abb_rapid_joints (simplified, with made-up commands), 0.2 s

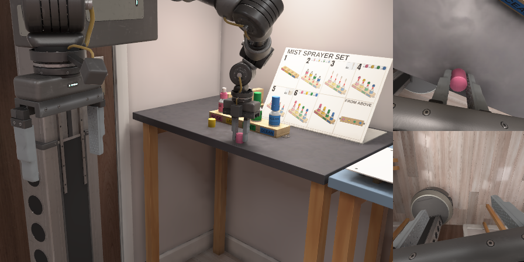R joints -48 125 23 114 -54 9 139, 432 -463 231, 0 0 -100, 0 -100 0, 110. L joints 78 -14 129 121 58 -31 -104, 316 366 18, 0 0 -100, 100 -4 0, 26. Torso joints 877. Base. Camera 880 -860 447, -49 82 -29, 86 51 1
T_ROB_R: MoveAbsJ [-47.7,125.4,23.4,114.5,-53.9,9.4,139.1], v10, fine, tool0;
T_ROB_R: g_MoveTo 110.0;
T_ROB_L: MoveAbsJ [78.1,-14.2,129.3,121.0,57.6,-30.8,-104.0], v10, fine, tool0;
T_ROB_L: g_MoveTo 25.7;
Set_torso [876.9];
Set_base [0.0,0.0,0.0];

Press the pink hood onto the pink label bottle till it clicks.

T_ROB_R: MoveAbsJ [-48.2,125.4,23.4,114.4,-53.6,9.1,139.1], v10, fine, tool0;
T_ROB_L: MoveAbsJ [80.3,-12.6,129.7,123.6,58.1,-30.2,-107.8], v80, fine, tool0;
T_ROB_L: g_MoveTo 0.2;
Set_torso [880.0];
Set_base [-0.2,0.0,0.0];
